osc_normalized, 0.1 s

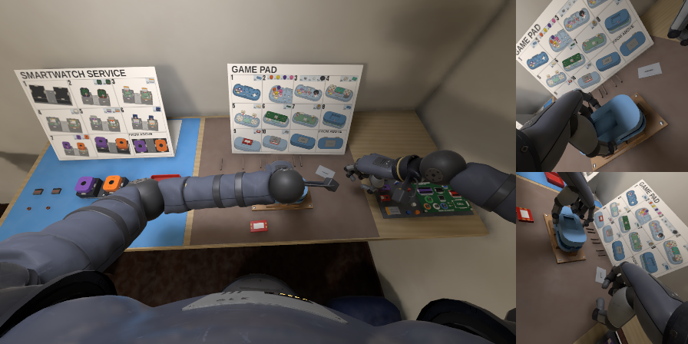R 447 -269 88, 0 0 -100, 69 72 0, 9, tips 18 30 106, 18 64 107, 7 44 74, -10 40 66, -22 39 59. L 434 -48 70, 0 0 -100, -100 -5 0, 44, tips 16 -6 124, 15 -85 121, 7 -45 63, -10 -43 56, -22 -42 51. Base. Head 4 58. Camera 119 5 651, 53 4 -85, 7 -100 0

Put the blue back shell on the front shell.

[0.000, 0.000, 0.000, 0.000, 0.000, 0.000, 0.80, 0.000, 0.000, 0.000, 0.000, 0.000, 0.000, 0.000, 0.000, 0.000, 0.000, 0.000, 0.000, 0.000, 0.000, 0.000, 0.002, 0.001, -0.033, 0.000, 0.000, 0.000, 0.40, 0.000, 0.000, 0.000, 0.000, 0.000, 0.000, 0.000, 0.000, 0.000, 0.000, 0.000, 0.000, 0.000, 0.000, 0.000, 0.000, 0.000, 0.000, 0.000, 0.000]
